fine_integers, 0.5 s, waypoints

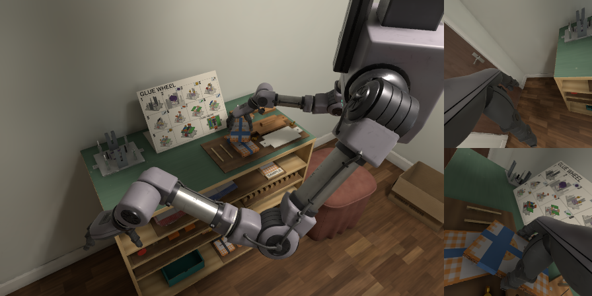R 430 -371 76, -2 0 -100, 98 18 -2, 90, tips 15 -6 124, 25 100 126, 5 98 125, -15 98 121, -38 95 107. L 592 425 257, 0 0 -100, -100 0 0, 96, tips 15 12 123, 26 -105 124, 5 -106 125, -16 -106 122, -40 -102 103. Base. Camera 216 777 954, 19 -73 -65, -96 -26 1
42973,-37084,7639,-19950,-24030,265,8983,1485,-605,12399,2535,9992,12611,500,9764,12518,-1533,9762,12139,-3817,9494,10679,59234,42470,25675,22205,-22213,5,9600,1501,1197,12309,2592,-10543,12444,500,-10620,12530,-1612,-10634,12168,-3972,-10202,10318,0,0,0

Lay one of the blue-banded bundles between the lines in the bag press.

36080,-50840,7651,-26178,-17212,144,7541,1583,1524,12598,2444,9186,12790,500,9277,12522,-1539,9325,12244,-3788,9469,10711,59239,42454,25671,22215,-22217,-4,9600,1500,1195,12310,2592,-10540,12445,500,-10616,12531,-1612,-10633,12168,-3972,-10201,10319,-4,0,1
